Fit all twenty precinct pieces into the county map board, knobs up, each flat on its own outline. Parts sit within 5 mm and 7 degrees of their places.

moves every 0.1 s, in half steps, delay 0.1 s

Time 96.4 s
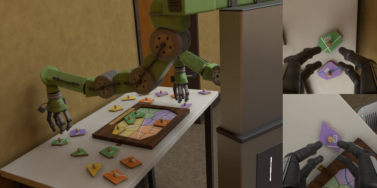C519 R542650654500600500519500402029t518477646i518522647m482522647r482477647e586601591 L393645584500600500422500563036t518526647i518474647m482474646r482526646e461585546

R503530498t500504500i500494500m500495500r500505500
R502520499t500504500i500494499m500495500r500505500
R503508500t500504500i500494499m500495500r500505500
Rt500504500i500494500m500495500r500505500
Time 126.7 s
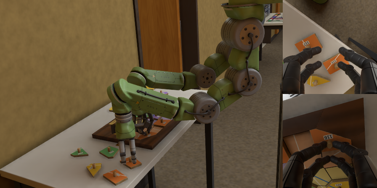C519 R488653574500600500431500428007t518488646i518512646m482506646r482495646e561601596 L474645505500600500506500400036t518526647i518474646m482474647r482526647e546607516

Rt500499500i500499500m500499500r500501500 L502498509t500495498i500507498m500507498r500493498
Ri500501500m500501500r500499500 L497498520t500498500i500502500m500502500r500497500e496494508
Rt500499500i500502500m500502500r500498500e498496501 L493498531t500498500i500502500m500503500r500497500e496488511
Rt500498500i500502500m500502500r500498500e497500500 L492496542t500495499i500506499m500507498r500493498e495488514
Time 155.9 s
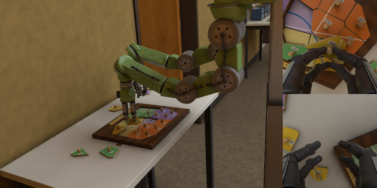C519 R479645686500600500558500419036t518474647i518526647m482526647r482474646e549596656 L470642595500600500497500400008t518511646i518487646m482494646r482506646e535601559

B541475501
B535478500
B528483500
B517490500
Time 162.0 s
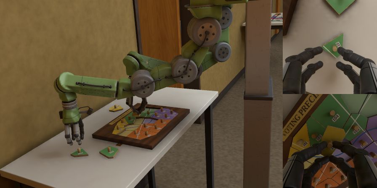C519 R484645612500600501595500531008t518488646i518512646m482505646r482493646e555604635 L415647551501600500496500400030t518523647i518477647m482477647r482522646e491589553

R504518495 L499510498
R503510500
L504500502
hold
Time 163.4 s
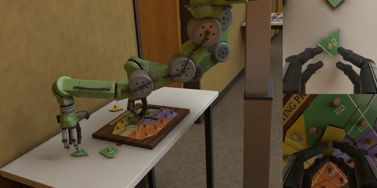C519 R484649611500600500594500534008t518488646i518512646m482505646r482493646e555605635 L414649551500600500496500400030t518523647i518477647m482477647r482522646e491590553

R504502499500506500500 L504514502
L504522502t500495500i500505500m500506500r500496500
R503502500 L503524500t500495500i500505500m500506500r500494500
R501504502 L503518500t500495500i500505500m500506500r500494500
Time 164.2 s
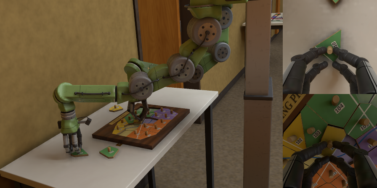C519 R484652611500600499595500531008t518488646i518512646m482505646r482493646e556607635 L414656551500600500496500400010t518512647i518486647m482490647r482512647e491592553

R502502503 Lt500501499i500500499r500494499
Lt500495498i500506498m500503498r500497498
Lt500491497i500511497m500508496r500493496
Lt500490497i500513496m500510495r500491496
Rt500503499i500495498m500496498r500504498 Li500513495r500491496
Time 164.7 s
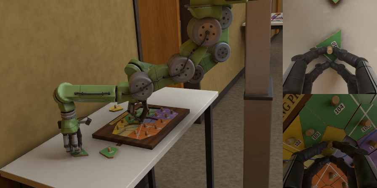C519 R484653611500600499595500531008t518488646i518512646m482505646r482493646e556607636 L414656551500600500496500400008t518511647i518487647m482495646r482507646e492592553

Rt500501500i500499500m500499500r500501500
Rt500499500i500501500m500501500r500499500 L504496502
Rt500498500i500502500m500502500r500498500 L503490500
Rt500498500i500502500m500502500r500498500 L503476500
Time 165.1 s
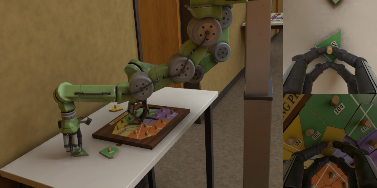C519 R484653611500600499595500531011t518487647i518514646m482506646r482491646e556607636 L414655551499600500496500400007t518511647i518487647m482495646r482507646e492592553

Rt500497500i500503500m500503500r500497500 L504454502
R503494500t500492500i500508500m500513500r500490500 L510442510500498500500
R503484500t500491500i500509500m500515500r500488500 L520442520500496500500
R504474505t500494500i500506500r500490500 L538456536499494498500
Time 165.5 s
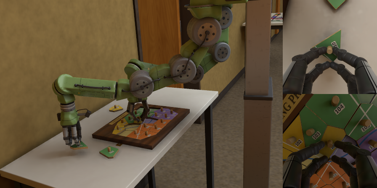C519 R484651611500600499595500530025t518479647i518521646m482516646r482483646e555607635 L415644553499600500498500400007t518511647i518487647m482495646r482507646e493591554

R504466512t500498500e496494501 L556476556500490497500e538512523
R509468534m500503500e494500502 L568492571502488499500e550522529
R512476564 L575498581500488500500
R516488596 L579500583499486498500
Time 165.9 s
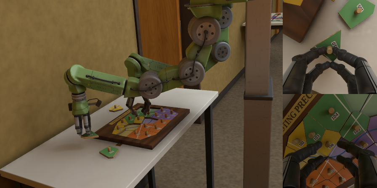C519 R485645619500600499595501531030t518477647i518523647m482523646r482478646e556606638 L428641567498600500506500400007t518511647i518487647m482495646r482507646e505596560

R522494620502500499500 L579500583500486497500
R524498633 L578500581500486497500
R524500636 L578500581500486497500
R524500638 L578500581500486497500
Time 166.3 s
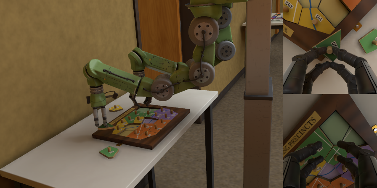C519 R489644647500600499595500531030t518477647i518523647m482523646r482477646e563606648 L445641585499600500517500401007t518511647i518487647m482495646r482507646e517601566

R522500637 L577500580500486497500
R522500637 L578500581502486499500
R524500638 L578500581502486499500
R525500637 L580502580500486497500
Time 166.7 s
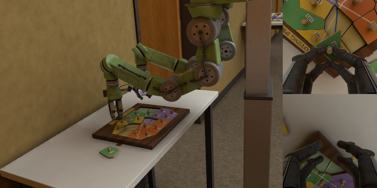C519 R493645677500600498595500531030t518477647i518523647m482523646r482477646e564604656 L461641603499600500527500404007t518511647i518487647m482495646r482507646e527604570

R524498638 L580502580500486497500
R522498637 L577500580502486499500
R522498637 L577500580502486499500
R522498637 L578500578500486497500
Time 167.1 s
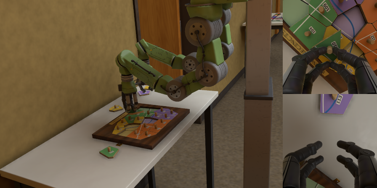C519 R498645707500600498595500531030t518477647i518523647m482523646r482477646e561601668 L478641621499600500538500407007t518511647i518487647m482495646r482507646e534607575

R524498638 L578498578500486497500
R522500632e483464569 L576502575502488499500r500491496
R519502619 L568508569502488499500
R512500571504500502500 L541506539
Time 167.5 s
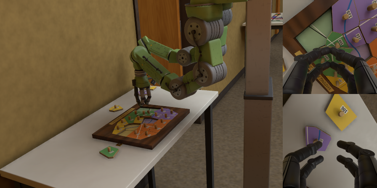C519 R502645736501600498595500531030t518477647i518523647m482523646r482477646e556594684 L494642638499600499547500412000t518506645i518494645m482495646r482507646e537608581

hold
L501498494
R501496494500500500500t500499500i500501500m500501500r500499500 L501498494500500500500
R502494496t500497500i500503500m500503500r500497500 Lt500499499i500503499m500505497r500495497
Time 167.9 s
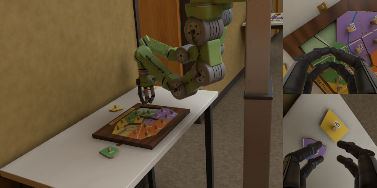C519 R503645739500600499595500531030t518477647i518523647m482523646r482477646e556594685 L495643640500600499548500412000t518506645i518494645m482495646r482507646e538608582

R500492497500498500500r500497500 Lt500508501i500493501m500494500r500505500
R494488489501492502500 Lt500515502i500485502m500484501r500515501
R488484479501486502500 Lt500515501i500484502m500482501r500516501
R483484468502482499500 L498498491500502500500m500487500
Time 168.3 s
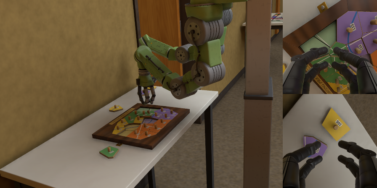C519 R501643737499600499593501536036t518474647i518526647m482526646r482475646e556593684 L495643640500600499548499412022t518520647i518482647m482482647r482518646e538608582

R478490462502478499500 L495498486503506500500m500494500
R477494460500474500500 L484498472503518500500
R478500462500474500500 L471498456500530500500
R481504466500478500500 L467498447500534500500
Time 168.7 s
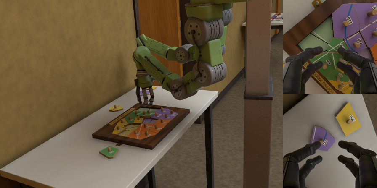C519 R496642729500600500585500553036t518474647i518526647m482526646r482474646e554593680 L491642634500600500536500407030t518523646i518477647m482477647r482523647e538607579

R482506471501482502500 L466498446500536500500
R488506479501488502500 L473498458500528500500
R496506488500492500500 L485500474500516500500
R499504496 L493500488500508500500r500499500
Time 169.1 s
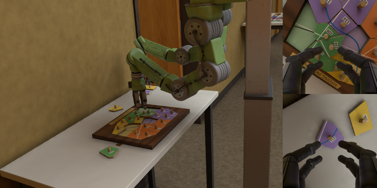C519 R494644725500600500579500561036t518474647i518526647m482526646r482474646e554594678 L485642625500600501516501401030t518523646i518477647m482477647r482524647e537606575

R500500497
hold
hold
L503498498
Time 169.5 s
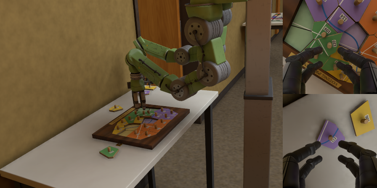C519 R493644725500600500579500561036t518474647i518526647m482526646r482474646e554594678 L485642625500600501514501401030t518523646i518477647m482477647r482523646e537606574

hold
hold
R501498494
hold
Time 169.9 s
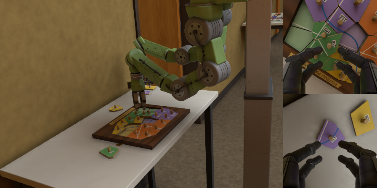C519 R493644724500600500579500561036t518474647i518526647m482526646r482474646e554594677 L485642625500600501514501401030t518523646i518477647m482477647r482523646e537606574

hold
hold
L502512499t500495500i500506500m500505500r500495500
L500528500
L499534498498500501500t500495500i500506500m500505500r500495500
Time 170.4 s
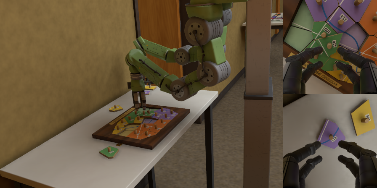C519 R493644724500600500579500561036t518474647i518526647m482526646r482474646e554594677 L485644625500600501514501401025t518521646i518480647m482479647r482520647e537609574

L500530500t500496500i500506500m500505500r500495500
L502520499t500496500i500506500m500505500r500495500
L500508497t500496500i500506500m500505500r500495500
L500502497t500496500i500506500m500506500r500495500
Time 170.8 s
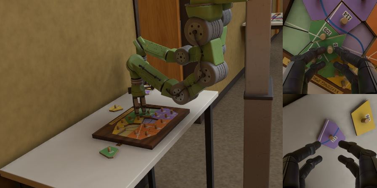C519 R493644724500600500579500561036t518474647i518526647m482526646r482474646e554594677 L485650626500600500515500401012t518515646i518487647m482485647r482514647e538611574

Lt500496500i500506499m500506500r500495500
Lt500501500i500501499m500506500r500495500
Lm500506500r500495500
Lm500505500r500495500
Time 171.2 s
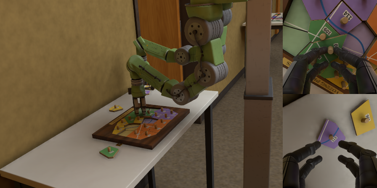C519 R493644724500600500579500561036t518474647i518526647m482526646r482474646e554594677 L485650626500600500515500401010t518514647i518488647m482492647r482509647e538611574

Lt500496499i500505498m500503498r500497499
Lt500492497i500511496m500508495r500493496
Lt500491497i500512496m500509495r500491495
L502498496
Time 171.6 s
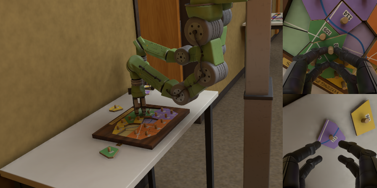C519 R493644724500600500579500561036t518474647i518526647m482526646r482474646e554594677 L485650626500600500515500401008t518513646i518490646m482494646r482506646e538611574

L501500494
Li500511495
hold
hold
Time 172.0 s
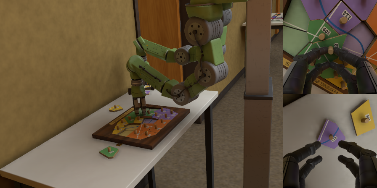C519 R493644724500600500579500561036t518474647i518526647m482526646r482474646e554594677 L485651625500600500515500401007t518513647i518490647m482494646r482506646e538612574

Rt500501500 L500486497
Rt500505499i500494499m500494499r500506499 L502470499
Rt500503500i500498500m500498500r500502500 L504458502500494500500
Rt500503499i500497499m500497499r500503499 L510454510500486500500
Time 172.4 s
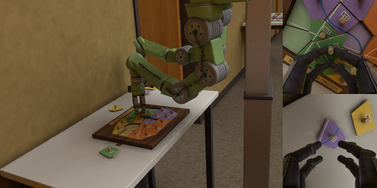C519 R493644724500600500579500561029t518477646i518523646m482523646r482477646e554594677 L485645625500600500516500401007t518513647i518490647m482494646r482506646e537608575

R502502496t500499500i500500501m500500501r500500501 L522462528501470502500
R502506496t500499500 L537476547501450502500
R502512499 L548494556502438503500
R500516500 L554510557502436503500
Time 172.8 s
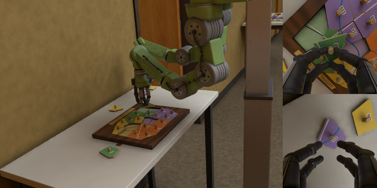C519 R493646724500600500579500561030t518477646i518523647m482523647r482477647e554595677 L492640635498600500549501413007t518513647i518490647m482494646r482506646e538607579

R502514499 L544526544504448502500
R502512499 L530536530503464500500
L514536512503482500500
L506528501
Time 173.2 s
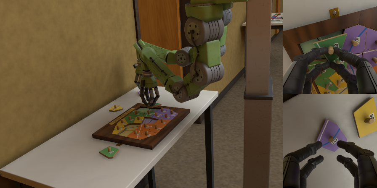C519 R493649724500600500579500561030t518477646i518523647m482523647r482477647e554596677 L499647643496600501571503430007t518513647i518490647m482494646r482506646e540613582

R502498496 L502514496
Le505464491
Le504462492
Le504460492
hold
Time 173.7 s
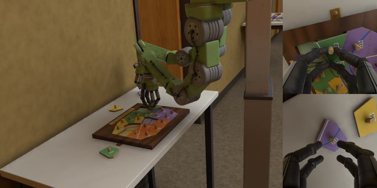C519 R493649724500600500579500561030t518477646i518523647m482523647r482477647e554596677 L499649643496600501571504430007t518513647i518490647m482494646r482506646e540615581

hold
R502508499t500502501i500496500m500496500r500504500e498514501 L502500499
R502520499t500504501i500494500m500494500r500506500e498520501 L500502500500502500500
R502526499t500505500i500494500m500494500r500506500e500516500
R502522499t500506500i500494500m500494500r500506500e500508500 L502500499
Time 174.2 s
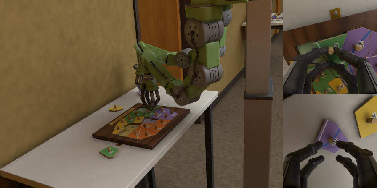C519 R493652724500600500579500561023t518480647i518519647m482519647r482481647e554599677 L499650643496600501571504429007t518513647i518490647m482494646r482506646e540616582

R502514499t500506500i500494500m500494500r500506500 L502508496e499498498
R503506498t500506500i500494500m500494500r500506500 L502512496e500498497
Rt500506499i500493499m500494499r500506499 L503510498e500500497
Rt500506499i500493499m500494499r500506499 L506512495e504502495
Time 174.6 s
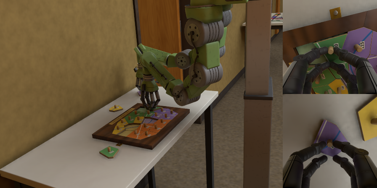C519 R494655725500600500579500561010t518487647i518513647m482512647r482488647e555599677 L499651643496600501571503429007t518513646i518489647m482494646r482506645e540615581

Rt500501499i500498499m500494499r500506499
Ri500499499m500495500r500505500
Rt500504499i500494498m500499500r500501500 Lt500495498
Rt500508498i500489496m500494497r500506497
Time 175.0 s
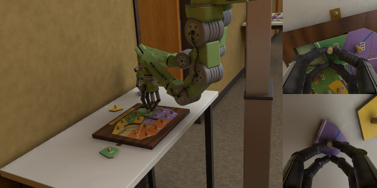C519 R494655725500600500579500561009t518487647i518512647m482507647r482493647e555599677 L499651643496600502571504430007t518512646i518488647m482494646r482505645e541615581

Rt500509497i500486495m500491495r500509495
hold
Ri500487495 L504504495
L504498495
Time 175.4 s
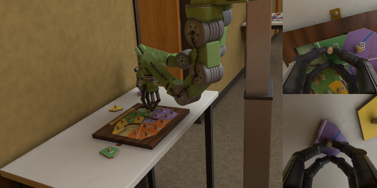C519 R494655725500600500579500561007t518488647i518511647m482506646r482494646e555599677 L499651643496600501571504429007t518512646i518489647m482494646r482505645e541615581

L504490495
L502484496
L502482499
L502486499
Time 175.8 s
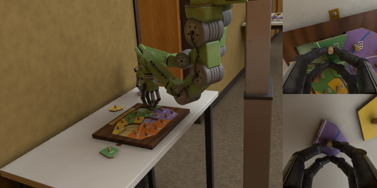C519 R494655725500600500579500561007t518488647i518511647m482506646r482494646e555599677 L499649643496600501571504430007t518513646i518489647m482494646r482506645e541614581

L500492497
hold
hold
L499504498503496498500
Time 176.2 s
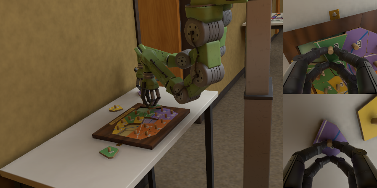C519 R494655725500600500579500561007t518488647i518511647m482506646r482494646e555599677 L499648643496600501571504429007t518513646i518489647m482494646r482506645e540613581

L499508498505496496500i500513495
L499506498503498498500
L499506498
L502510499
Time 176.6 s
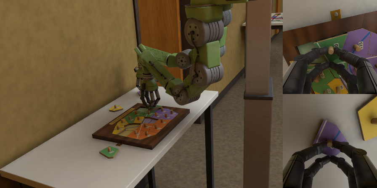C519 R494655725500600500579500561007t518488647i518511647m482506646r482494646e555599677 L499650643498600503572504431007t518514646i518490647m482494646r482506645e540615581

L503514498
L505512496
L505512494
hold
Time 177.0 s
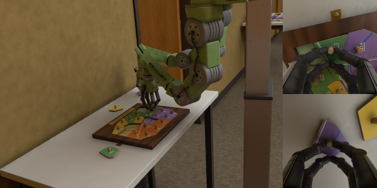C519 R494655724500600500579500561007t518488647i518511647m482506646r482494646e555599677 L499651643498600504572504431007t518513646i518490647m482494646r482505645e540616581

hold
L504512495
L504510495
L504504495
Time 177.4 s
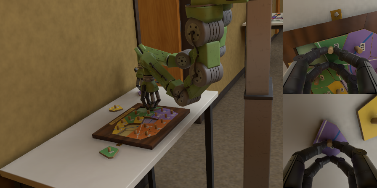C519 R494655725500600500579500561007t518488647i518511647m482506646r482494646e555599677 L499651643497600504572504431007t518513646i518490647m482494646r482505645e540616581

L504498495
L504490495
L502484496502500499500
L503484498
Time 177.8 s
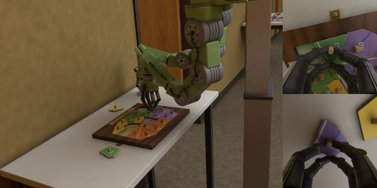C519 R494655725500600500579500561007t518488647i518511647m482506646r482494646e555599677 L500649643498600504572504431007t518513646i518490647m482494646r482506645e540615580

Re498502501 L502486499e498486501
hold
L500498497
hold
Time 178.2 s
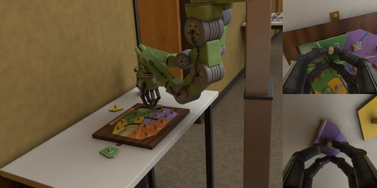C519 R494655725500600500579500561007t518488647i518511647m482506646r482494646e555599677 L500648643498600504572504431007t518513646i518490647m482494646r482506645e540613580

hold
Re497510502 L499502498501500502500
L497506500504500502500
L497508500
R500500497 L500506500
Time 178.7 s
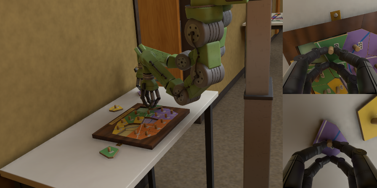C519 R494655725500600500579500561007t518488647i518511647m482506646r482494646e554601677 L499649643498600505572505431007t518513646i518490647m482494646r482506645e540615580

L502510499
L502512499
L504512495
L505510494i499512494r500493497
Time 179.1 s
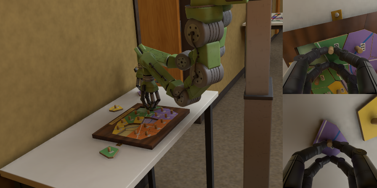C519 R494655725500600500579500561007t518488647i518511647m482506646r482494646e554601677 L499651643498600505572505431007t518513646i518490647m482494646r482506645e541617580

hold
hold
Li499511495
Li499511495
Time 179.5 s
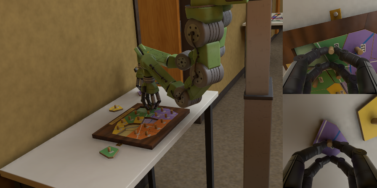C519 R494655725500600500579500561007t518488647i518511647m482506646r482494646e554601677 L500653643498600505572505431007t518514647i518491646m482494646r482506646e541617579

Lt500495498i499509496m500506497r500494497
Lt500498499i500503499m500502499r500498499
R502496499 Lt500501500i500499500m500499500r500501500
R502482499 Lt500501500i500499500m500499500r500501500
R500464497 Lt500502500i500498500m500498500r500502500
R501448492 Lt500502500i500498500m500498500r500502500
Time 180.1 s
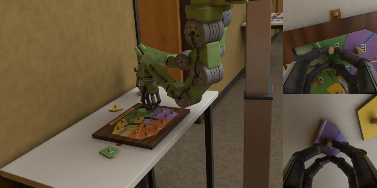C519 R494653725500600500579500561007t518488647i518511647m482506646r482494646e554599677 L499653643498600505572505431011t518516647i518489647m482492646r482507646e541617579

R501440482 Lt500505500i500493500m500493500r500507500
R502450460500504500500 L502490496t500509500i500489500m500486501r500514501
R501468436500508500500 L500480497t500506500
R501486413499510498500 L497470492t500502500
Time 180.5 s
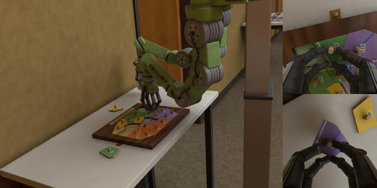C519 R494642719499600500580500560007t518488647i518511647m482506646r482494646e556597673 L500651643498600505572506431026t518523647i518481647m482483647r482517646e541616579

R500494396499510498500 L492466483r500504500
R502498388499510498500 L475474464498502501500
R502500388499512498500 L456482446498504501500
R502500388499512498500 L430490433497504500500
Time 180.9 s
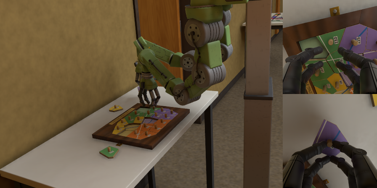C519 R494641696500600500585500553007t518488647i518511647m482506646r482494646e562600662 L495645637497600505571506430030t518523647i518477647m482478647r482523647e540613577

R499500387500512500500 L408496424497504500500
R491500391500512500500 L403500411497506500500
R484500391497512500500 L407500400497506500500
R483500389497512500500 L416500388498506501500
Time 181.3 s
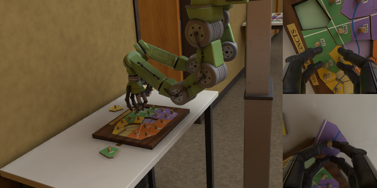C519 R493641673500600501589500545007t518488647i518511647m482506646r482494646e565603654 L476644619499600504569504427030t518523647i518477647m482478647r482523647e533610572

R486498390499510498500 L426498378498506501500
R493498386497510500500 L438500371496506501500
R502498388498512501500 L451498368496504501500
R512500387498512501500 L464498366496504501500
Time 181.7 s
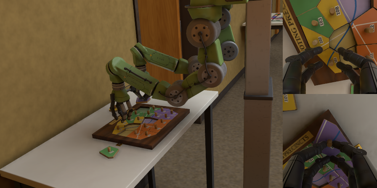C519 R491641648500600501593500537007t518488647i518511647m482506646r482494646e564604647 L461645592499600503565503424030t518523647i518477647m482478647r482523647e529608564

R518500390498512501500 L477500369496506501500
R521500393497510500500 L479500375497506500500
R520500396499510498500 L477500382497506500500
R513504402499510498500 L467502392496506501500
